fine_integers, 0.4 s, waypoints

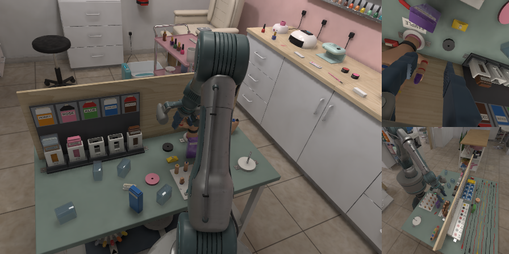R 483 -383 161, 40 -8 -91, 35 94 7, 58. Base. Camera -98 290 878, 46 -62 -63, -74 -67 12
48319,-38305,16141,4995,26764,-118,5843,0,0,0

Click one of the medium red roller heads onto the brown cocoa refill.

42292,-53118,11928,4259,26161,36,5843,7,13,3
